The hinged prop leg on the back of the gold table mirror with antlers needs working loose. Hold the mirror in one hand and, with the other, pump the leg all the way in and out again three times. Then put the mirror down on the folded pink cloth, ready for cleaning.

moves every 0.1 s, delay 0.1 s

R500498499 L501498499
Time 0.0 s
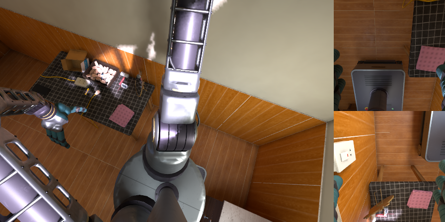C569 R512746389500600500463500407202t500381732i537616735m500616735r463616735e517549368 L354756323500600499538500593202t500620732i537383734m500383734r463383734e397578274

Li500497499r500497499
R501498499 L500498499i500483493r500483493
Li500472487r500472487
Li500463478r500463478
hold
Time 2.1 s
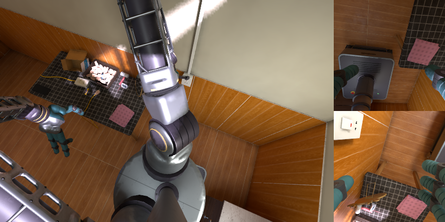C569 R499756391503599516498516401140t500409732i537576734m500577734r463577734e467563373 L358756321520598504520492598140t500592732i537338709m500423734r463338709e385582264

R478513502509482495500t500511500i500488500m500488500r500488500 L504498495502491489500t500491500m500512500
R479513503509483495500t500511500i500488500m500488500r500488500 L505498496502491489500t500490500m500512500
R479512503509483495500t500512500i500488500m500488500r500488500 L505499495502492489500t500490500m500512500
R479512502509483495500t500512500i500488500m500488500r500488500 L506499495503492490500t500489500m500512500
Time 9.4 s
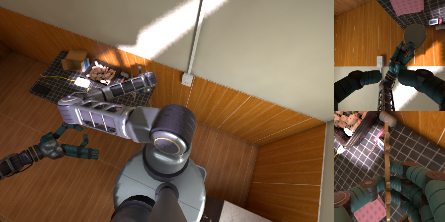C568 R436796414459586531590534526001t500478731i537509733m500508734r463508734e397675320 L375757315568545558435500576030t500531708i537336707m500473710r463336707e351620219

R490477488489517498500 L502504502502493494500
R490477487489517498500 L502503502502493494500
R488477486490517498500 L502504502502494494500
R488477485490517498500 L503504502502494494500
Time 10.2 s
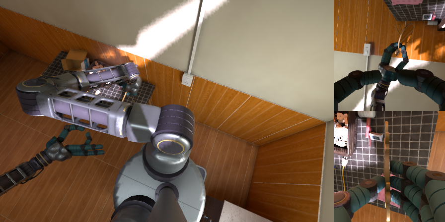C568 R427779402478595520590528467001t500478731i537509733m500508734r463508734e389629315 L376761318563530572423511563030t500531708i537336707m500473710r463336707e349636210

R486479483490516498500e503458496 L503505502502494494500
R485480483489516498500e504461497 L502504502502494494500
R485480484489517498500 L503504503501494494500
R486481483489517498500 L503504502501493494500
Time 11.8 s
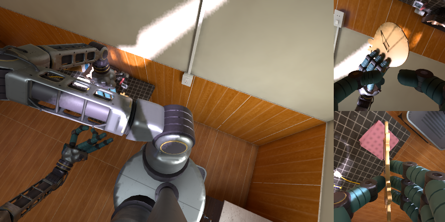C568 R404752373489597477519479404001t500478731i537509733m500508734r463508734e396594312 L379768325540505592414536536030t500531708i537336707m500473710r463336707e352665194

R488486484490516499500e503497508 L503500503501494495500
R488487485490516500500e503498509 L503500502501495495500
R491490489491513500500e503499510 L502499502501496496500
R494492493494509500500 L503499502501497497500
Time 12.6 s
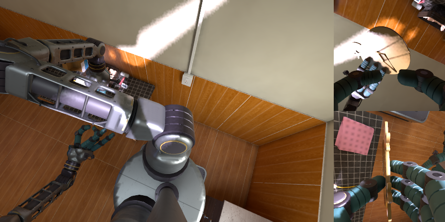C568 R397746365483592464489462408001t500478731i537509733m500508734r463508734e398591315 L379769327531499595414544528030t500531708i537336707m500473710r463336707e354671190

R501498499500500500500
hold
L502498503
L504497510499501500500
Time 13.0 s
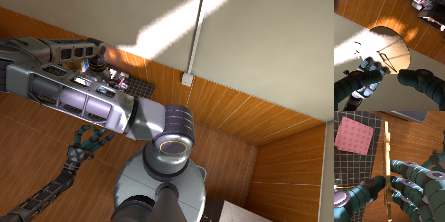C568 R397746365483592464489462408001t500478731i537509733m500508734r463508734e398591315 L379769327531499595414544528030t500531708i537336707m500473710r463336707e354671191

L507496519498501500500
L509496526497501500500
L510497526497501500500
Ri500488495r500488495 L507497519498501500500
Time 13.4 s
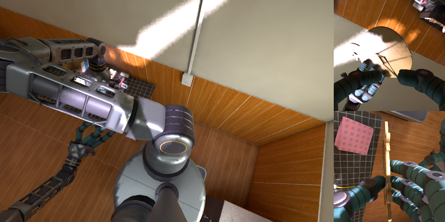C568 R397746365483592464489462408001t500478731i537509733m500508734r463508734e398591315 L382768336532502595415545528030t500531708i537336707m500473710r463336707e353670198

L504498511t500495499m500505500
L502498504499500501500
Lt500495500m500505500
Lt500496500m500505500
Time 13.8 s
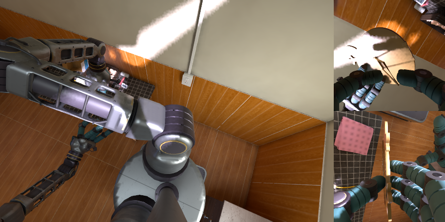C568 R397746365483592464489462408001t500478731i537509733m500508734r463508734e398591315 L384768340533503594415545528022t500527708i537336707m500477710r463336707e353670200

L501499499t500497500m500505500
Lt500497500m500505500
Lt500496500m500505500
Lt500496500m500505500
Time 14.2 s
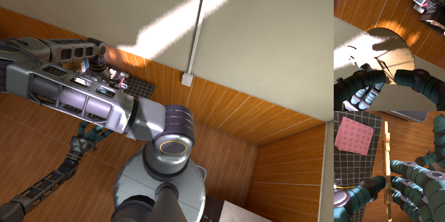C568 R397746365483592464489462408001t500478731i537509733m500508734r463508734e398591315 L384768340533504594415545528013t500524708i537336707m500482710r463336707e353670200

Lt500496500m500505500
Lt500495499m500505500
Lt500495499m500505500
Lt500495499
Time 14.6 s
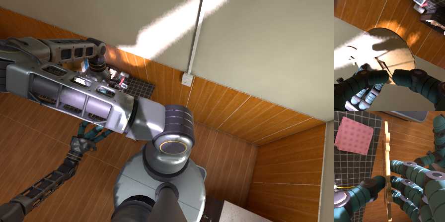C568 R397746365483592464489462408001t500478731i537509733m500508734r463508734e398591315 L384768340533504594415545528003t500519708i537336707m500488710r463336707e353670200

Lt500500499m500501499
Lt500499498i500505504m500504497r500505504
Li500508507r500508507
L501498500t500498499i500510508m500504498r500510508
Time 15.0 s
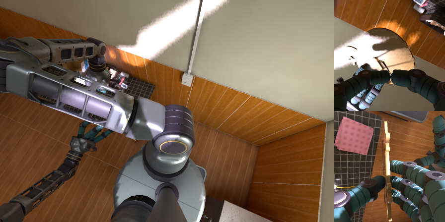C568 R397746365483592464489462408001t500478731i537509733m500508734r463508734e398591315 L384768340533504594415545528000t500518707i537340710m500491709r463340710e353670200

Li500510508m500503499r500510508
L501497500i500508506r500508506
Li500507505r500507505
Li500505503r500505503
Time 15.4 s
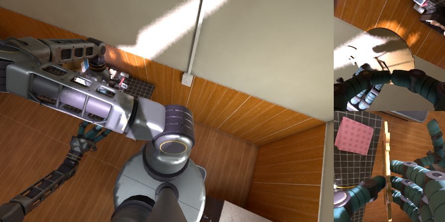C568 R397746365483592464489462408001t500478731i537509733m500508734r463508734e398591315 L383768340533504594415545528000t500518707i537350718m500491710r463350718e353669200

R500498499
Li500502501r500502501
L501499502
L498507508
L496515517
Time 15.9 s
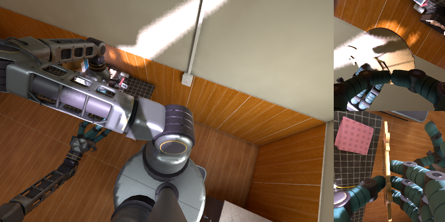C568 R397746365483592464489462408001t500478731i537509733m500508734r463508734e398591315 L383768341533504594415545528000t500518707i537354720m500491710r463354720e353671201

L496521528500500500500
L498522535
L502517536
L504510531
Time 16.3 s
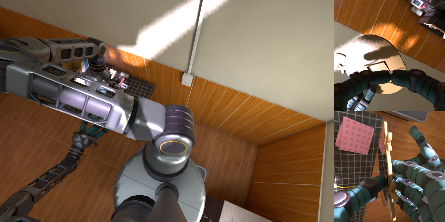C568 R397746365483592465489463408001t500479730i537509733m500508734r463508734e398591314 L381778352535503594416545530000t500518707i537354721m500491710r463354721e359681214

L504503520
L503499509
hold
hold
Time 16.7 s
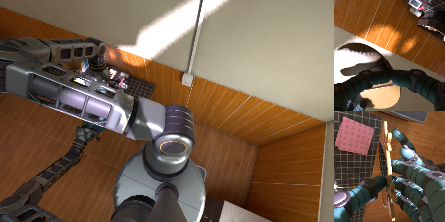C568 R397746365483592464489462408001t500479730i537509733m500508734r463508734e398591314 L382780359534503594416545529000t500518707i537354721m500491710r463354721e360683218

L500493487
L498487473
L499478462
L504471460t500497499i500501501r500501501
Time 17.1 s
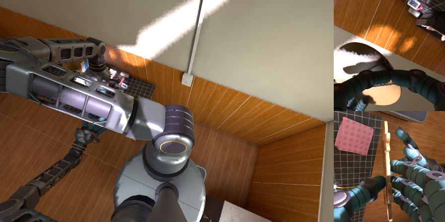C569 R397746365483592464489462408001t500479730i537509733m500508734r463508734e398591314 L381778352532504595415545527000t500518707i537354721m500492710r463354721e356677208

L508469467
L510473476
L507482487t500498500m500503498
L503492497
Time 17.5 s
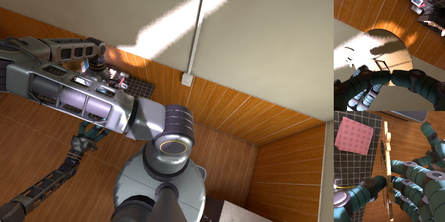C568 R397746365483592464489462408001t500478731i537508733m500508734r463508734e398591315 L384767340531505595414545526000t500517707i537355721m500491710r463355721e352668197

R500499499 L498506508
L495518519
L494525531
L496527539
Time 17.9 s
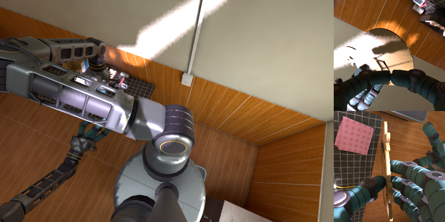C568 R397746365483592465489462408001t500478731i537509734m500508734r463508734e398591315 L382771344533504594415545528000t500517707i537355721m500491710r463355721e355674206

L501520540
L505512534
L505504522
R499499498 L503499508
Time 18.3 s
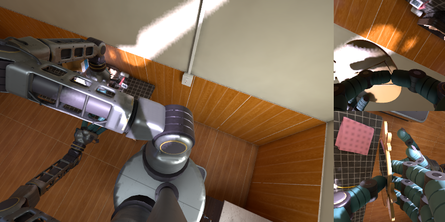C569 R397746365483592465489462408001t500479730i537509733m500508734r463508734e398591314 L382780358535502594416545530000t500518707i537355721m500491710r463355721e360683218

L500493489
L498488474
L500479463
L504472460
